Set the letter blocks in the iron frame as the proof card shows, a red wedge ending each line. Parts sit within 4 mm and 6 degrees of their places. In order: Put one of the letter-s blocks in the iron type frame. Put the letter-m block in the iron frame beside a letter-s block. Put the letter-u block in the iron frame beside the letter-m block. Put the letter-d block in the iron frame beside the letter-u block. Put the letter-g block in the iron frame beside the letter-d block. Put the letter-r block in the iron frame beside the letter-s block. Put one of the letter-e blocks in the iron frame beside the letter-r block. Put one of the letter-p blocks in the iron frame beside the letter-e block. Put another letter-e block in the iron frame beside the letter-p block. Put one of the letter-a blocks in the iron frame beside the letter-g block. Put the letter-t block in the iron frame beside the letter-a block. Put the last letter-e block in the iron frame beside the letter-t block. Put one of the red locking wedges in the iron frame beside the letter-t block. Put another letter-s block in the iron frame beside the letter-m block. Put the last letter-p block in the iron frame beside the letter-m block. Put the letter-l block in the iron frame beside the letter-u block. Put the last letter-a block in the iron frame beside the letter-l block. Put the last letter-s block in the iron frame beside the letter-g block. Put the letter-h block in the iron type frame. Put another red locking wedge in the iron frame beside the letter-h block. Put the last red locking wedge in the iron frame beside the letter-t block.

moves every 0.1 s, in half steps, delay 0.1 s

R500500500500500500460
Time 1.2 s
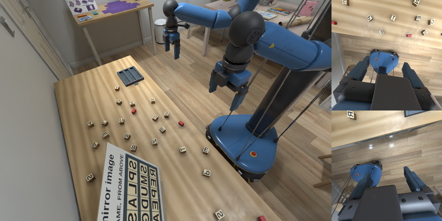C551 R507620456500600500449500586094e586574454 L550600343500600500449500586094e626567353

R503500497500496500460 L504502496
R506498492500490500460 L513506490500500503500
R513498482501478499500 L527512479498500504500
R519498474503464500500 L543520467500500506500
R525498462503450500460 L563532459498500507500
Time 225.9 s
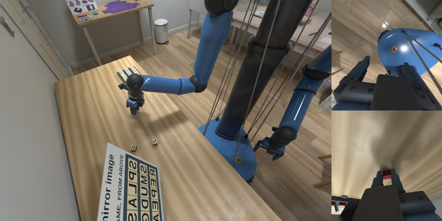C551 R453663385477597509462500407025e539630401 L639721344500600500415500553094e673615398

hold
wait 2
R499486499
R499468501
R498450513500504500500
R499442528499508501500
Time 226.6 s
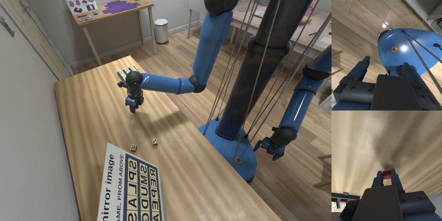C551 R453657386477597509461500408025e537630401 L639721344500600500415500553094e673615398

R500454552497512503500
R500476578496518501500
R498492602494524503500
R497498619494528506500
R497498624496530507500
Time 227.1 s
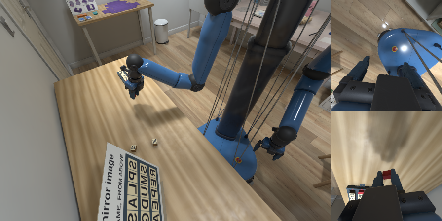C551 R452650410476597509445493417025e537630404 L639721344500600500415500553094e673615398

R498500626496532507500
R498500626494532506500
R497500624494530506500
R497500622494528506500
R499502612494526506500
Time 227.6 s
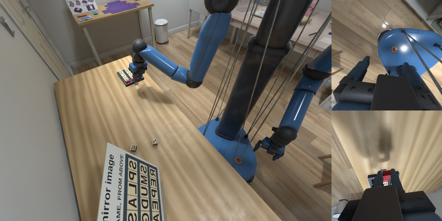C551 R452650444473596509424485437025e534629411 L639721344500600500415500553094e673615398

R499506589496522504500
R498512565498516504500
R499516537500510503500
R500516514
R498512504
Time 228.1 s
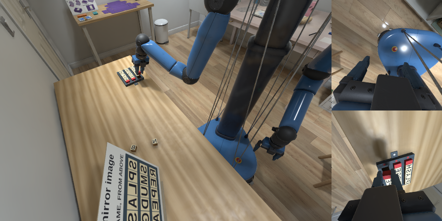C551 R452653459472595510417481448025e532628415 L639721344500600500415500553094e673615398

R500504500
hold
hold
hold
R500510500
R499520501499498499500
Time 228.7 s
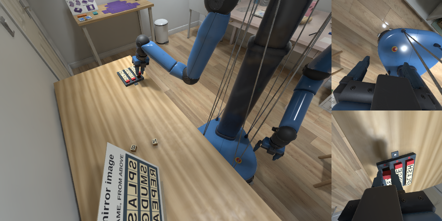C551 R452655459472595511417481448025e532628415 L639721344500600500415500553094e673615398

R500520500
R500514500
R501510501
R503506500
R501506499504500493500
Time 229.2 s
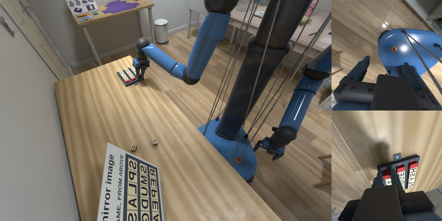C551 R452659460472596510417481447025e533628415 L639721344500600500415500553094e673615398

R499508499509500486500
R496512498513500479500
R496512498515500478500
R499510499509500486500
R500504500502500496500
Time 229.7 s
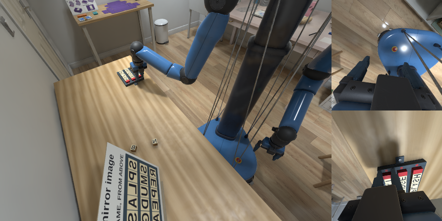C551 R451661459487597520416500446025e528627415 L639721344500600500415500553094e673615398

hold
hold
R500502500500500500510
R500502500500500500508
hold
hold
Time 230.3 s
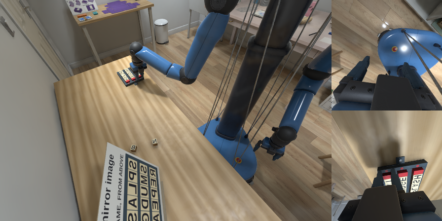C551 R451661459487597520416500446025e528627415 L639722344500600500415500553094e673615398

hold
hold
R500492500
R500478500
R501458499501500501500
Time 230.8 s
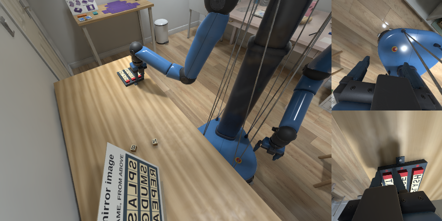C551 R451660459487597520416500446033e527627415 L639721344500600500415500553094e673615398

R503436497503500506500
R507422493502498514527
R513414490505498523500
R519412488508498528500
R522414488509498533500
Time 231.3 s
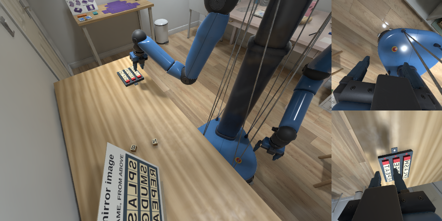C551 R454638457471593524418488445051e531628414 L639721344500600500415500553094e673615398

R520428489509498533500
R517446489508498531500
R514468489508498526500
R512486492505498517500
R507496496501498510500
